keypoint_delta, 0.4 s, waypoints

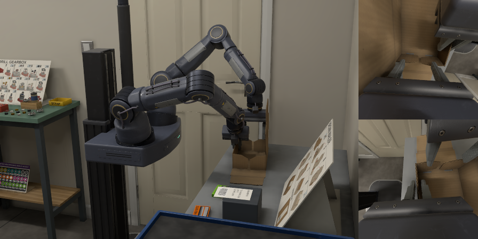R 239 641 1790, 14 82 56, 97 0 -24, 16. L 320 607 1822, 0 100 0, -97 0 22, 70. Base. Camera 684, -1 28 96, 100 3 0

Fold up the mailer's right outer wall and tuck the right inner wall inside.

R500470480500500500500500500 L496511504494500500503500497 B500500500
